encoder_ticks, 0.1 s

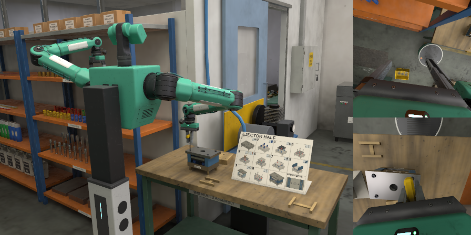R joints 73 31 -100 105 -106 77 -113, 498 -90 201, -5 0 -100, -17 99 1, 15. L joints 42 122 -18 120 125 -100 17, 301 504 642, 0 0 -100, 0 -100 0, 110. Torso joints 867. Base. Camera -1069 -1122 773, 79 57 -22, 58 -82 -4
2883,2398,914,3238,843,2922,762,15,2522,3441,1842,3417,3472,911,2237,110,867,0,0,2048

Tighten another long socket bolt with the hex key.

2906,2389,885,3236,852,2917,472,0,2522,3442,1842,3417,3472,911,2237,110,867,0,0,2048
